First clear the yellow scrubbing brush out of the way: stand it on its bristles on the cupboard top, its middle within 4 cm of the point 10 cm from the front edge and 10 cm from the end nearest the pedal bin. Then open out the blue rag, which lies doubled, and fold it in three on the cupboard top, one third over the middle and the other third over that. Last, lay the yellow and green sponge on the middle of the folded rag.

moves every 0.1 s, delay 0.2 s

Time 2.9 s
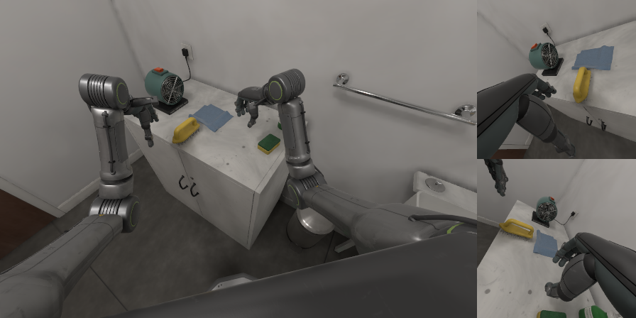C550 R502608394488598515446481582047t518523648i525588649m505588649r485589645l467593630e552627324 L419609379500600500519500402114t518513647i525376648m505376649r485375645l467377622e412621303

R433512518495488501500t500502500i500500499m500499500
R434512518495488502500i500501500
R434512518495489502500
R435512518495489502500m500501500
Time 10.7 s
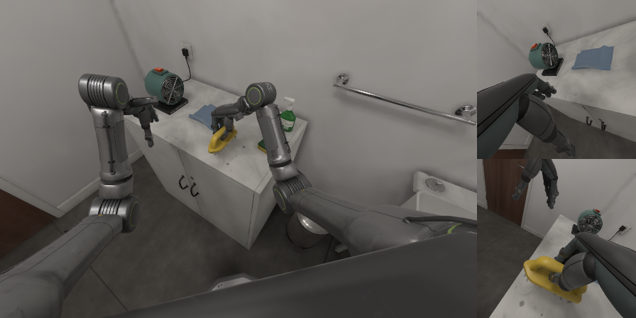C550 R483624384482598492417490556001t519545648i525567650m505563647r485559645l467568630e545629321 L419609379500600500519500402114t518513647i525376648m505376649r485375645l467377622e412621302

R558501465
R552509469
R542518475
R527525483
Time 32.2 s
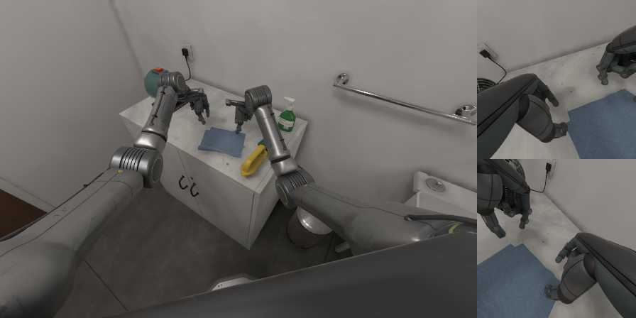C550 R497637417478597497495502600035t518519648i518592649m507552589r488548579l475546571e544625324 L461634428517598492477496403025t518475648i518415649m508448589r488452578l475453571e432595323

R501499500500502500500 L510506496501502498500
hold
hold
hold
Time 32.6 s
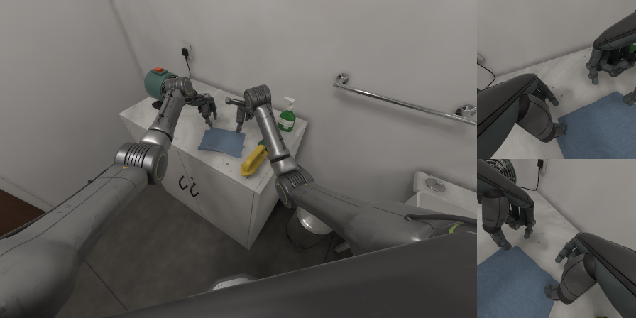C550 R498637418477597498501502600035t518519648i518592649m507552589r488548579l475546571e544625325 L467638428519598491472497404025t518474648i518414649m508448589r488452578l475453571e435592324

hold
hold
R499499499 L500498497
R498499500 L500497496
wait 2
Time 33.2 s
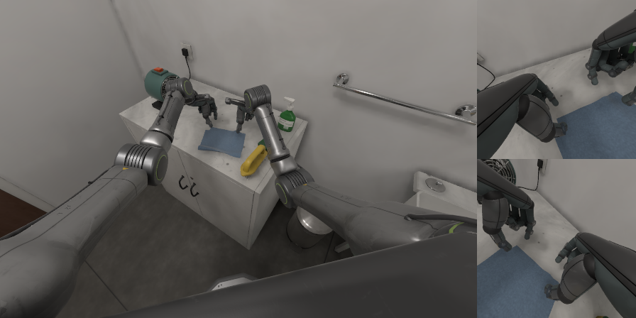C550 R498637418477597498501502600035t518519648i518592649m507552589r488548579l475546571e544625325 L468638428520598492472498404025t518474648i518414649m508448589r488452578l475453571e435593324

hold
R500506499500498500500 L498506497500500501500
R500514500500497499500t500504500i500497500 L496513496
R501520500499496499500i500496500 L495518496
R500521500499496499500t500504500i500496500 L495518497
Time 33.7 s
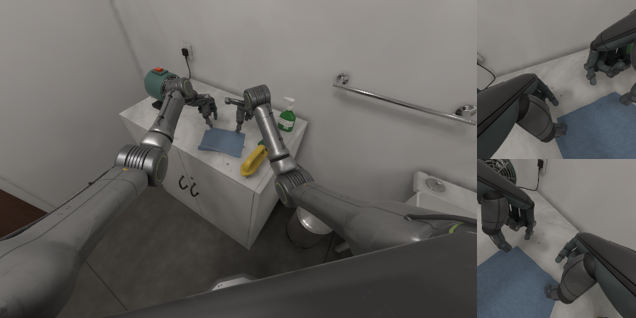C550 R498637418477597498500502600035t518519648i518592649m507552589r488548579l475546571e544625325 L468638428520598492472498404025t518474648i518414649m508448589r488452578l475453571e435594324

R500518499500497499500t500503500i500496500 L497515498
R500514499t500500501i500500501 L498512497
R500508499t500504500i500496500m500500498r500500498l500500499 L499507497
Rt500501500i500498500m501500500r499500500l499500500
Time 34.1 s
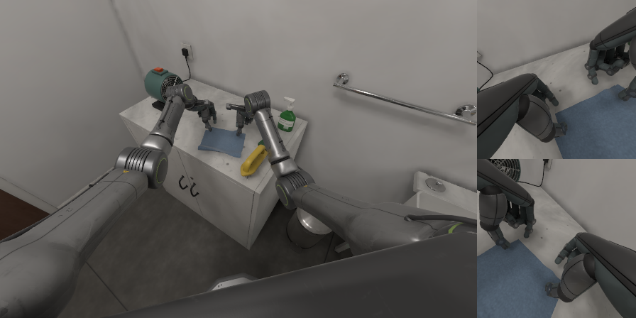C550 R498644419479598496496503600029t518524648i518588649m507552589r488548579l475546571e545626323 L466644427519598491472497404025t518474648i518414649m508448589r488452578l475453571e435595323

Rt500503499i500497499r499500500l500501500 L500500498
Rt500499500i499500500m500500501r500500501l500500501
hold
Rt500499500
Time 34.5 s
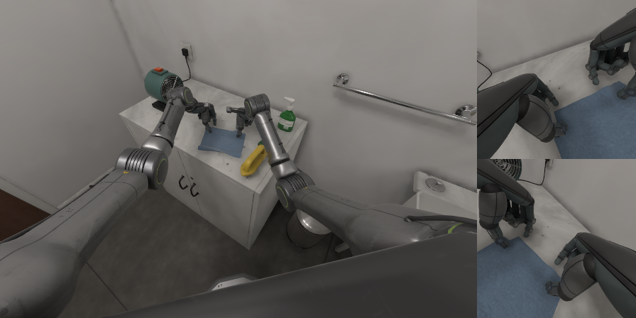C550 R498647419479598496495503600025t518526648i518586649m508552588r488548578l474547571e545627323 L466647427519598492472497404025t518474648i518414649m508448589r488452578l475453571e435596323

hold
R499499498i500499500 L500499497
R499500498 L500500497
R499501498 L500501497
L500502497
R500501499
hold
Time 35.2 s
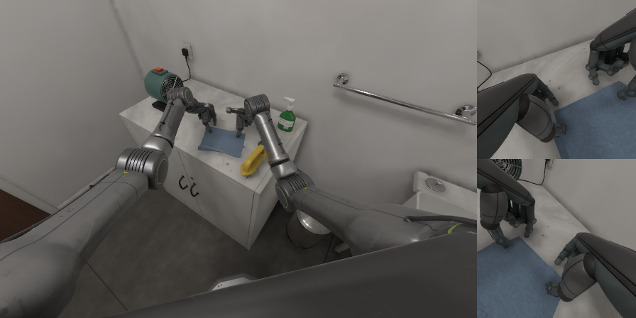C550 R498647419479598496495503600026t518526648i518586649m507552588r488548579l474546571e545627322 L466647427519598492472497404025t518474648i518414649m508448589r488452578l475453571e435596323

R500501499
R499502499
Lt500501500i499501500
Rt500500501
hold
Ri500500501
R500502499
L500502498
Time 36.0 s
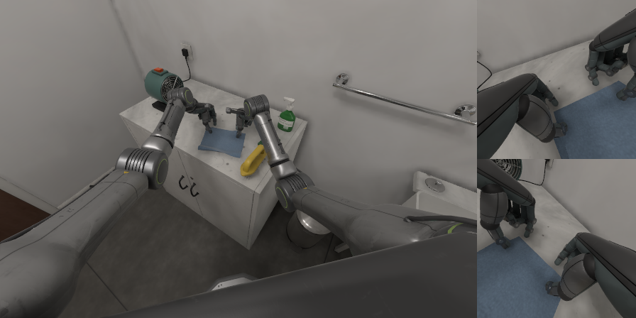C550 R498647419479598497495502600025t518526648i518586649m507552588r488548579l474546571e544627323 L466647428519598492472498404026t518475648i517414649m508448589r488452578l475453571e435596323

Li500501500
Ri500501500 Lt500500501
hold
Rt500500499i500502500
R500501498 L499502497500500500500
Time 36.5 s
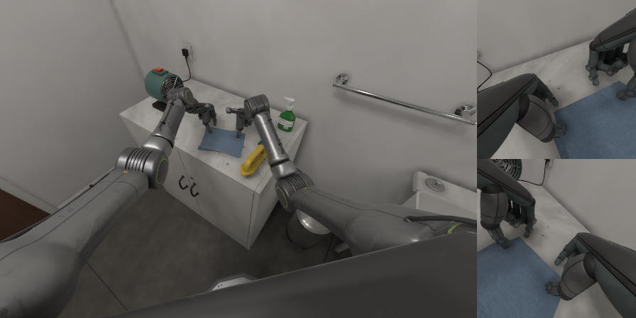C550 R498647419479598497495502600025t518525649i518585650m507552588r488548579l474546571e544627323 L466647428519598492472498404026t518475648i518414649m508448588r488452578l475453571e435595324

hold
hold
hold
Lt500500499
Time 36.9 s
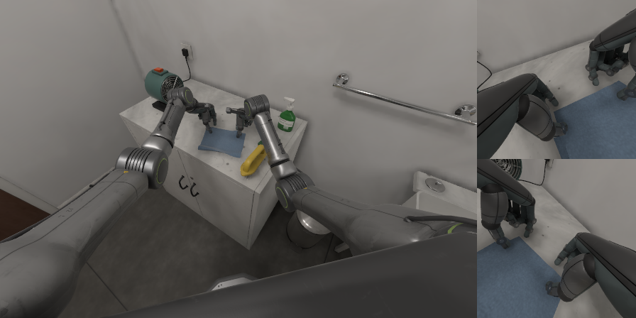C550 R498647419479598497495502600026t518525648i518586649m507552588r488548579l474546571e544627323 L466647428519598492472498404025t518474649i518414649m508448588r488452578l475453571e435595323

R499502499500500500500
R499502499501500500500 Li501500499
Ri500502500 Li501500500
R500501499
R500501499t500500501 L500501498t499500500
hold
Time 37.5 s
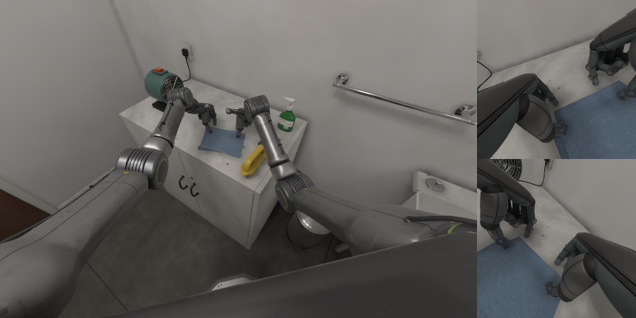C550 R498647419479598498495501600026t518525648i518586649m507552588r488548579l474546571e544627322 L466647428519598492472498404025t518474648i518414649m508448589r488452578l475453571e435596323

Li499500500
Rt501500500i500499500
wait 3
Lt500500501
L500502497
Li500499500
R500502499
hold
Rt501501500
hold
Ri499499500 Lt500501500
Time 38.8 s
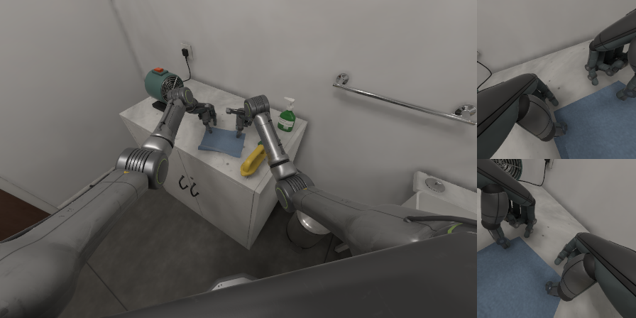C550 R498647419479598498495501600026t518525648i518587649m507552588r488548579l474546571e544627322 L466647428519598492472497404025t518474648i518414649m508448589r488452578l475453571e435595323

hold
Lt500502500
L500502498
Li500501501
hold
Ri500499500
Lt500501500
Li499499500
hold
Li499499499
Ri500499499
hold
Rt500504500i500496500 Lt500496500i500504500
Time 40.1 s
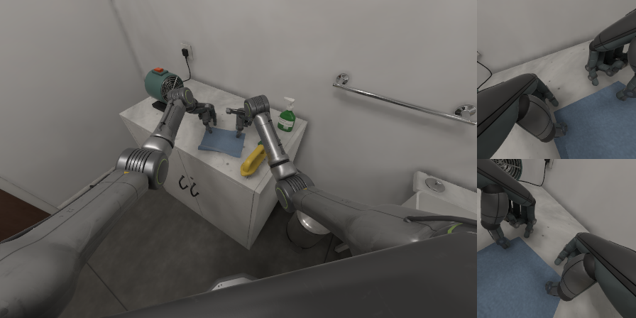C550 R498647419479598498495501600026t518525648i518586649m507552588r488548579l474546571e544627322 L466647428519598492472498404025t518475648i518415649m508448589r488452578l475453571e435596323

Rt500505500 Lt500495500
hold
Rt500505500i500495500 Lt500495500i500505500
R500501499t499505500i500495500 Lt500495500i500505500
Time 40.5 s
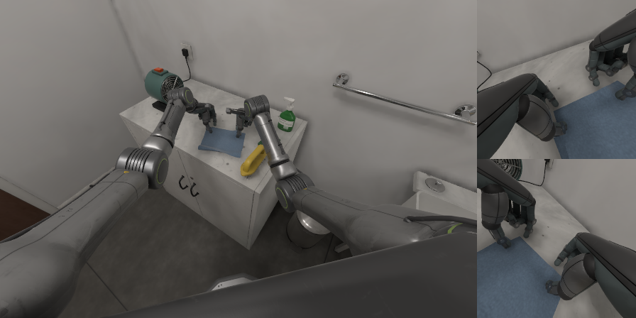C550 R498647419479598498495502600022t518528648i518583649m507552588r488548579l474546571e544627323 L466647428519598492472498404022t518472648i518417649m508449588r488452578l475453571e435595324

Rt499505500i500495500 Lt500495500i500505500
Rt499505500i500495500 Lt499495500i500505500
Rt499505500i500495500 Lt499495500i500505500
Rt499505500i500495500 L499502498t499495500i500506500
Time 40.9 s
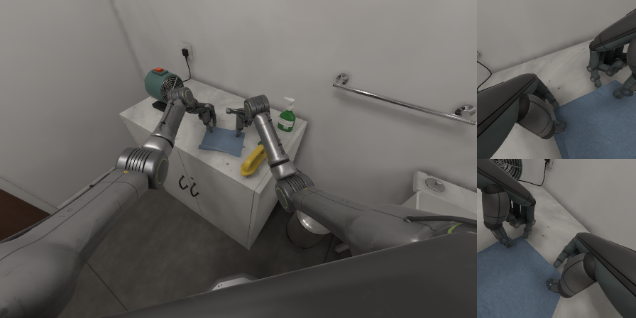C550 R498647419479598498495502600015t518532648i518578649m507552588r488548579l474546571e544627323 L466647428519598492472498404015t519468648i518421649m508449588r488452578l475453571e435595324

R500502499t500506500i501494500 Lt500494500i501506500
Rt500506500i501494500 Lt499494500i501506500
Rt500506500i501494500 Lt499493499i501506500
Rt499507499i500494500 L500501498t499493499i501506500
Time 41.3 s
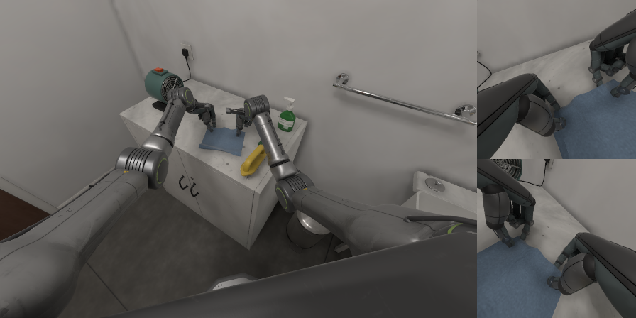C550 R498647419479598498495501600006t518538649i519571650m507552588r488548579l474546571e544627323 L466647428519598492472497404007t519464649i519428650m508449588r488452578l475453571e435595324

Rt499507499i500494500 Lt499493499i501506500
Rt500507499i501493499 L500502498i501507500
Ri501492498 Lt499499500i500508499
Rt499502499i501492498 Lt500490497i501511496
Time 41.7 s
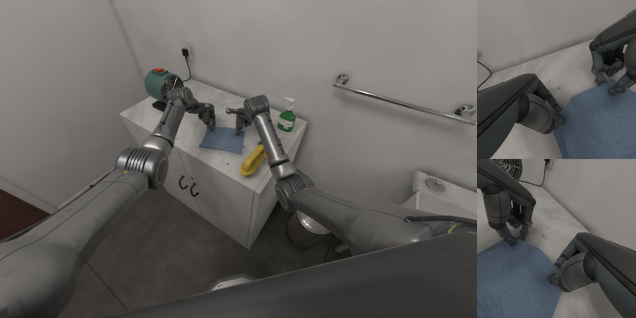C550 R498647419479598498495501600000t518543649i519566650m507552588r488548579l474546571e544627322 L466647428519598492472498404001t519459649i519433650m508448588r488452578l475453571e435595323

R500501499 Lt502474491i505526489m500500497r500500497l500500498
Rt499503499i500498499 Lt505459482i508538480m500500496l501500497
R500502499t501518495i503484494m500500498r500500498l501500498 Lt506455479i508538478m500500496r500500496
Rt503533486i506470485m500500496r500500496l501500497 Lm500500496r500500497l501499497
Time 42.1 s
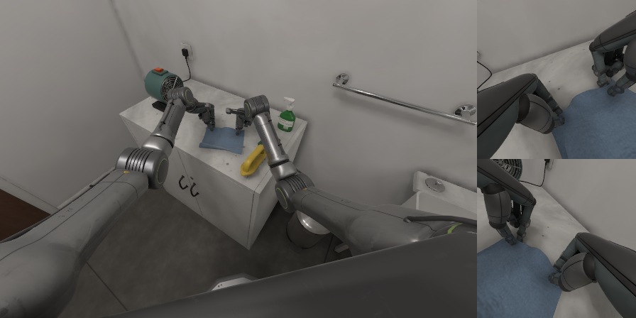C550 R498647419479598498495501600000t518543648i520562650m507552588r488548579l474546571e544627322 L466647428519598492472498404000t517458648i520441649m508448587r488452577l475453570e435595323

Rt505545478i509460476 L499502497m500500496r500500497l501500497
Ri508459476m500500496r500500496l501501497 Lt506456479i508539477m500500496r500500497l500500497
Ri509459476m500500496r500500497l501501497 Lm500500496r500499497l500500497
Rm500500496r500500497l501501497 Lm500500496r500499497
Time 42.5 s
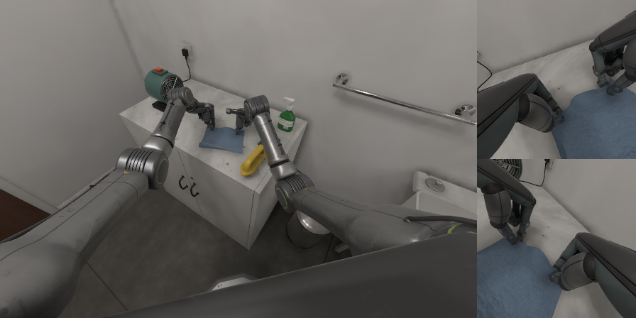C550 R498647419479598498495501600000t519546648i520561650m507552585r488547575l475547568e544627322 L466646428519598492472498404000t517456649i520440649m508448581r489452573l475453566e435596323

Rm500500496r500501497l500500497 Lt506456478i508540476m500500496r499499497l500499497
Rm500500496r500501497l500500497 Lm500499497r499499497
Rr500501497 Ll500499498
Rm500501497r500501497l500501498 Lm500498499r500498498l500499499
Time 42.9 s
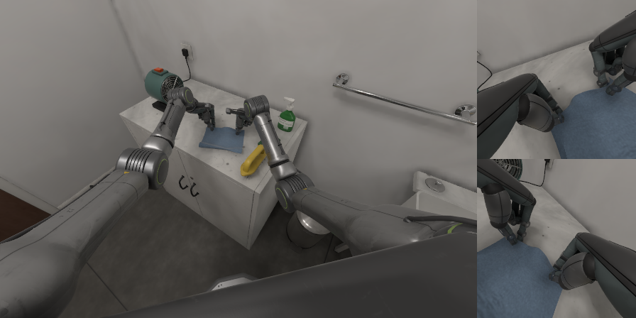C550 R498647419479598498495501600000t519547648i520562650m507552579r488548571l475548564e544627322 L466646428519598492472498404000t517456649i520440649m508448576r488451569l475452562e435596323

Rl500501498 Ll500499499
Rm500501498r499501498 Lr500498499l500499499
Rr499502499l500501499 L499502498
L499502498499500500500
Rr500502499
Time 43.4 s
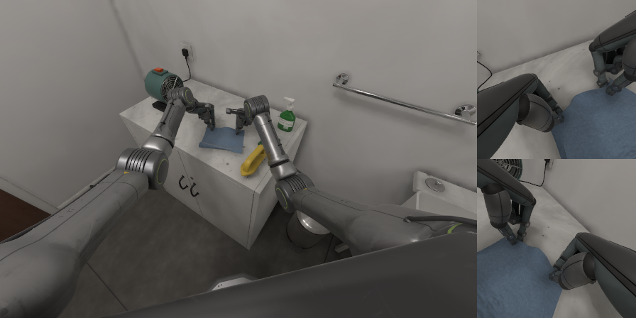C550 R498647419479598498495501600000t519547648i520562650m507553576r488549568l474549561e544627322 L466646428519598492472498404000t517456649i520440649m508446575r488449567l474451561e435596323

hold
hold
R500492495501501500500 L498492495501500499500
R500482491502502500500 L497482492503501499500
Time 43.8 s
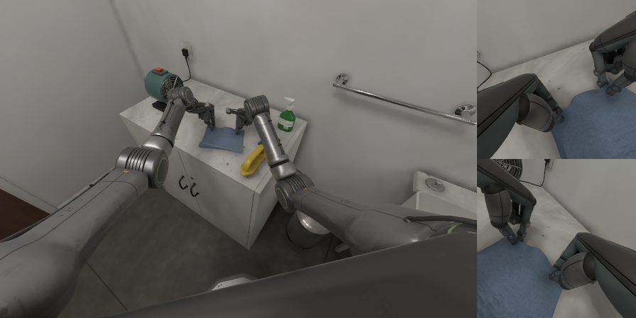C550 R498647419479598498495501600000t519547648i520562650m507553575r488551567l474549561e544627322 L466646428519598491472497404000t517456649i520440649m508446575r488449566l474450560e435595324

R500471487503503500500 L496473489504501499500
R500466485503504500500 L496468487504501498500
R500469486503503500500 L497470489504501498500
R500476489502502499500 L498477491
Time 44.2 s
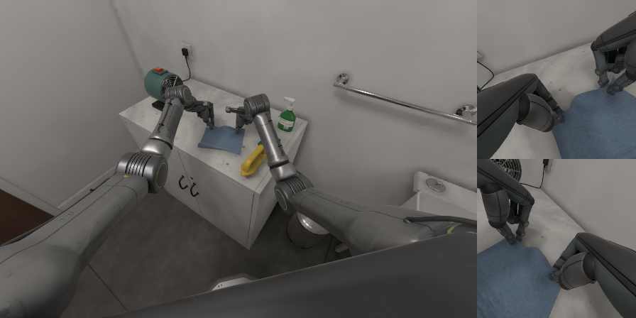C550 R498643417479598500497500600000t519547648i520562650m507553575r488551567l474549561e544628320 L466642426519598494471499404000t518457649i520441649m508446575r488449566l474450560e434599320

R499486494 L499486495
R499493497
R500497498500501500500
hold
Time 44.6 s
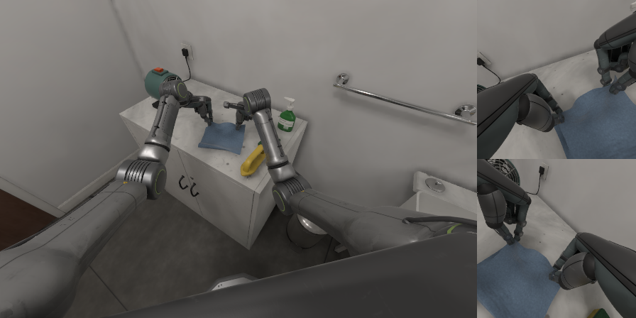C550 R498634414479598503500497600000t519547648i520562650m507553575r488551567l474549561e542628321 L465634424521598497471503404000t518457649i520441649m508446575r488449566l474450560e433603319

hold
hold
R499489501501499500500 L499488498502500500500
R498477503502498500500 L499476499503499500500
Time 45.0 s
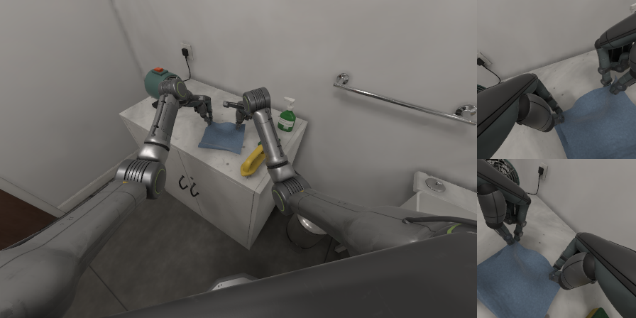C550 R498634413479598503501497600000t519547648i520562650m507553575r488551567l474549561e541628320 L465634423521598497471503405000t518457649i520441649m508446575r488449566l474450560e432603319

R498461505504497500500 L497461499504498499500
R498451505505497500500 L496451499504497499500
R498444506505497500500 L495445499505496499500
R498442507505497500500 L495442499505496499500
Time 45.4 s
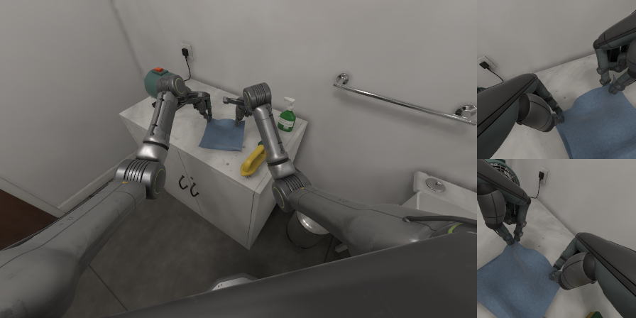C550 R498628414479598505499495600000t519547648i520562650m507553575r488551567l474549561e542626323 L465628423521598500471506404000t518457649i520441649m508446575r488449566l474450560e432602319

R499441508505496500500 L495441500505496498500
R498440509506496500500 L496440500505496498500
R498440511506496501500 L495441502506496499500
R497441514507496501500 L495442505507495499500
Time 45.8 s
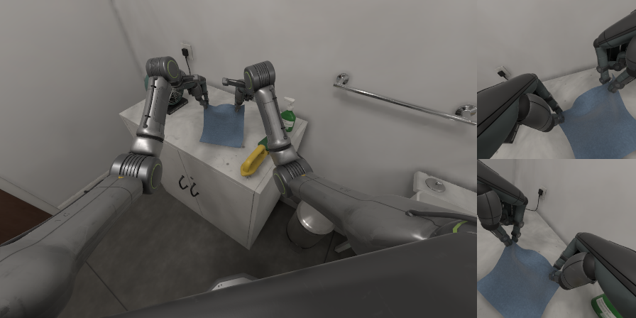C550 R497609417479597510495489599000t519547648i520561650m507553575r488551567l474549561e543617331 L463609424523597506476512404000t518457649i520441649m508446575r488449566l474450560e430598321

R496443518508496501500 L494444510507495499500
R495446523508496500500 L495446514508495499500
R495449528509496500500 L494449519509495499500
R495454533510496500500 L492454524509495500500
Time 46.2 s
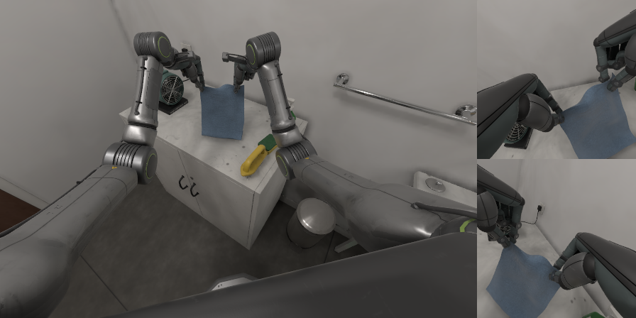C550 R496590423478596516491481598000t519547648i520561650m507553575r488551567l474549561e544606341 L462590426524596515481519404000t518457649i520441649m508446575r488449566l474450560e428591325

R493461540511495501500 L491461531510494500500
R492469546511495501500 L491470536510494500500
R491480551511496502500 L491481541511494499500
R491489553511496502500 L490489544511493499500
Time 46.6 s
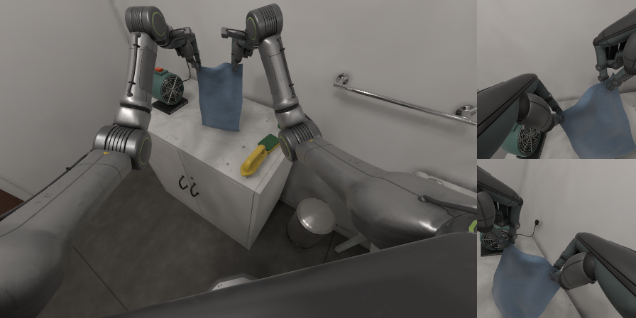C550 R494574434477594525486472595000t518547648i520561649m507553575r488551567l474549561e545593348 L459574435523594525487529405000t518457649i520441649m508446575r488449566l474450560e427580329

R491496550510496503500 L490496542510493499500
R492499545509497502500 L491498538509494500500
R494500534508498502500 L493500528508496500500
R496500523 L495500519506497500500
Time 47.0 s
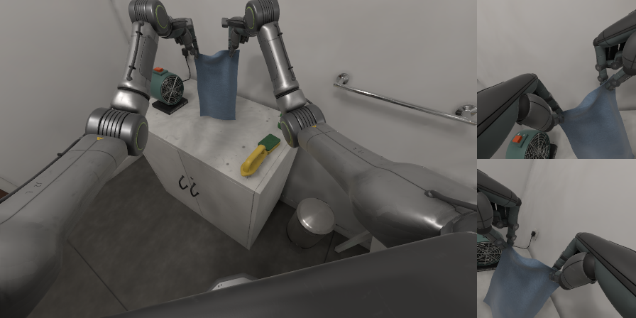C550 R491569452474591533481462590000t518547648i520561649m507553575r488551567l474549561e545583352 L456569450521590537494539408000t518457649i520441649m508446575r488449566l474450560e428570332

R498499512 L497500509
R499500505502500501500
hold
L500499498501499500500
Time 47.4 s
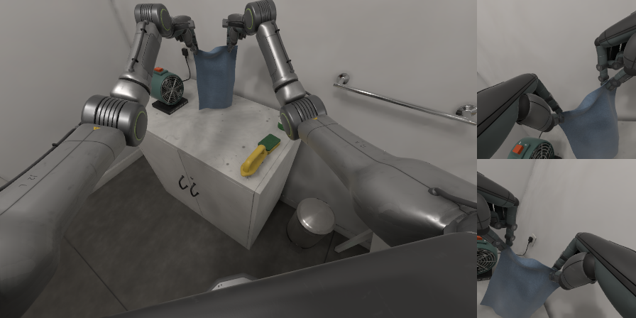C550 R489569462472588538480456587000t518547648i520561649m507553575r488551567l474549561e544578353 L454569459520588543498545411000t518457649i520441649m508446575r488449566l474450560e429564333

R500499498501500500500
hold
hold
hold
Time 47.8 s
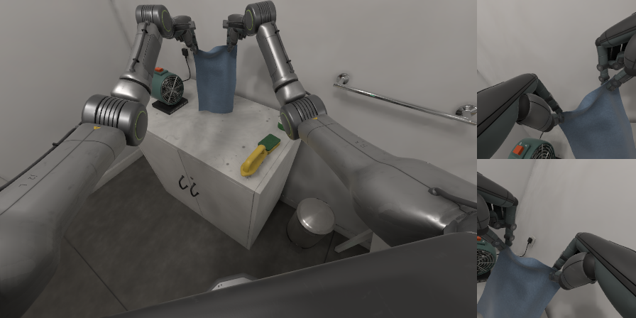C550 R489569463471588539480455587000t518547648i520561649m507553575r488551567l474549561e544578353 L454569460520587544498545411000t518457649i520441649m508446575r488449566l474450560e429564333

hold
hold
hold
hold
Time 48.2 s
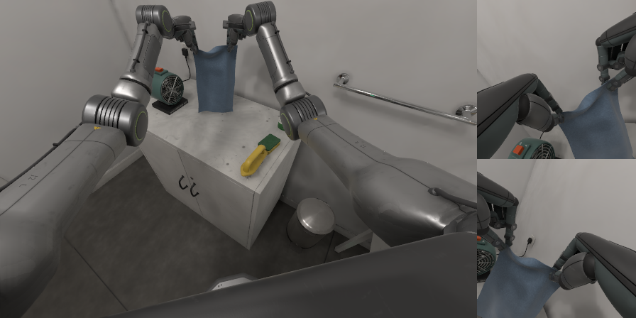C550 R489569463471587539480455587000t518547648i520561649m507553575r488551567l474549561e544578353 L454569460520587544499546411000t518457649i520441649m508446575r488449566l474450560e430564333

hold
hold
hold
hold
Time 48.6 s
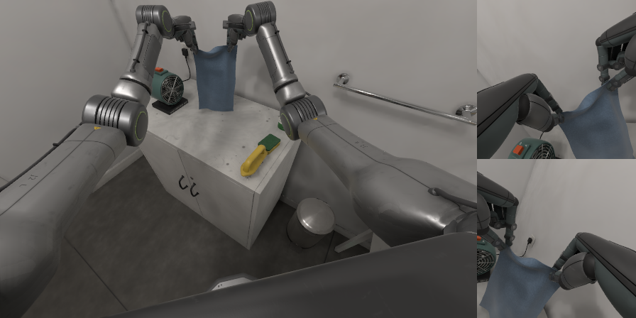C550 R489569463471587539480455587000t518547648i520561649m507553575r488551567l474549561e544578353 L454569460520587544499546411000t518457649i520441649m508446575r488449566l474450560e430564333

hold
hold
hold
hold
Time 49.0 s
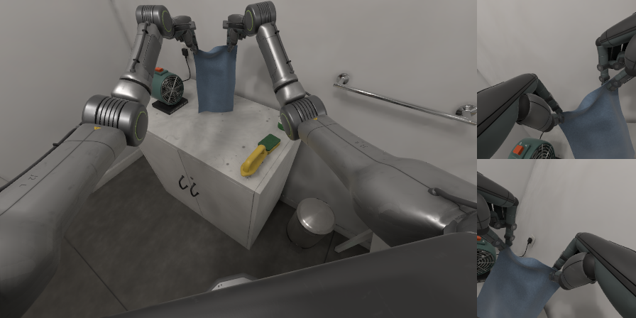C550 R489569463471587539480455587000t518547648i520561649m507553575r488551567l474549561e544578353 L454569460520587544499545411000t518457649i520441649m508446575r488449566l474450560e430564333

hold
hold
hold
hold
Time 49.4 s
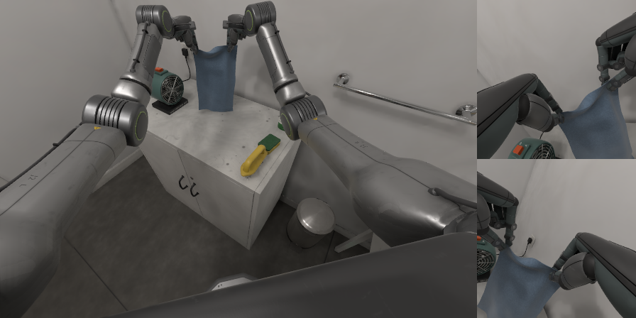C550 R489569463471587539480455587000t518547648i520561649m507553575r488551567l474549561e544578353 L454569460520587544499545411000t518457649i520441649m508446575r488449566l474450560e430564333

hold
hold
hold
hold
